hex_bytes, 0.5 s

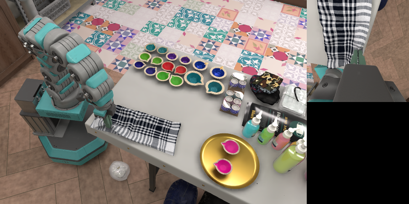R -175 818 493, 0 100 0, -33 0 -95, 2. Camera 856, 0 80 59, 100 0 0

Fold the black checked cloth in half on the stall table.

83D60E4E66C77F7851FFF
